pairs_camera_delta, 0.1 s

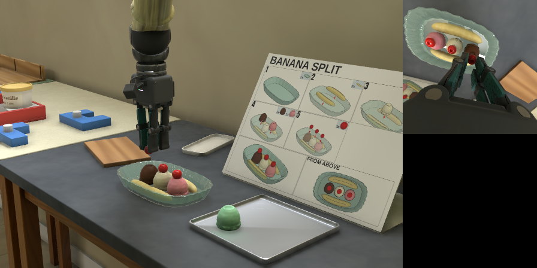R -103 16 1267, 1 96 28, -65 -20 73, 18. Base. Camera 467, -1 -96 -28

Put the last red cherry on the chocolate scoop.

position x=-1 y=+6 z=+3 grip=-3 | base forward=+0 left=+0 turn_left=+0.0
